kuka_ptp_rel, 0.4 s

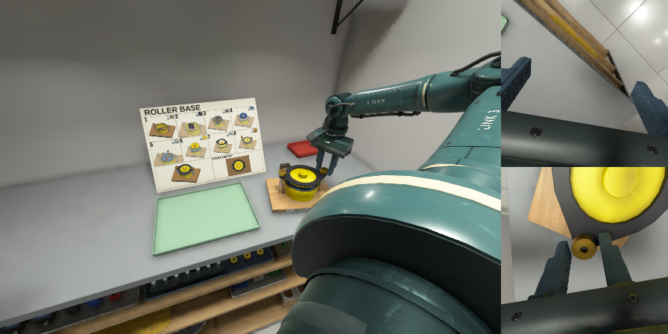R joints 28 114 -53 92 -69 68 -104, 268 -627 113, -1 0 -100, 100 -8 0, 32. L joints 104 25 -70 89 -77 115 -111, 442 98 324, 0 0 -100, 0 100 0, 110. Torso joints 350. Base. Head -48 35. Camera 88 -65 495, 55 -61 -57, -74 -67 0

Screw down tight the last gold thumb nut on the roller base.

R: PTP_REL {A1 3.64, A2 -1.06, A3 -1.77, A4 -0.27, A5 -1.34, A6 1.59, A7 -36.46}
R: GRIP(0.0)
L: PTP_REL {A1 0.00, A2 -0.03, A3 -0.01, A4 -0.05, A5 -0.02, A6 0.00, A7 -0.02}
